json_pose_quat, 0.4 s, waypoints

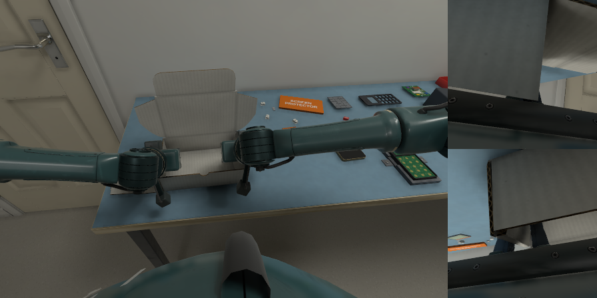R 508 -6 35, 64 14 -76, -20 98 2, 22. L 480 197 36, 74 13 -66, -17 98 0, 2. Base. Head 4 46. Camera 108 6 460, 69 5 -72, 7 -100 0
{"right": {"position": [0.508, -0.006, 0.035], "rotation": [0.345, -0.091, 0.933, 0.042], "gripper": 0.022}, "left": {"position": [0.480, 0.197, 0.036], "rotation": [0.412, -0.078, 0.907, 0.038], "gripper": 0.002}, "base": [0.000, 0.000, 0.000], "head": [0.072, 0.802]}

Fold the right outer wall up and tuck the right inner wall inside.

{"right": {"position": [0.511, -0.013, 0.038], "rotation": [0.345, -0.088, 0.934, 0.036], "gripper": 0.015}, "left": {"position": [0.481, 0.198, 0.027], "rotation": [0.404, -0.075, 0.911, 0.042], "gripper": 0.000}}
